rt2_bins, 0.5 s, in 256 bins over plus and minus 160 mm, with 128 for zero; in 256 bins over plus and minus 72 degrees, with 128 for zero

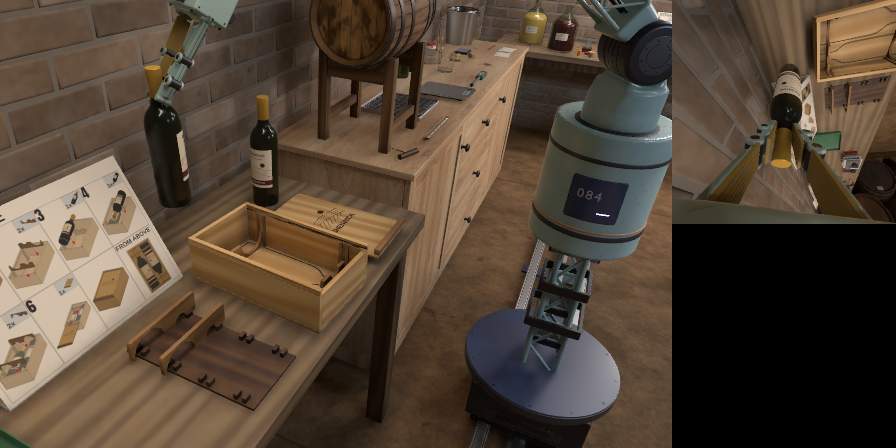R 669 -867 396, 52 -21 -83, 39 92 1, 30. Camera 1475 -88 730, -78 -36 -52, -44 90 3

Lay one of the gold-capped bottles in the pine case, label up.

0 132 213 161 156 121 147 254
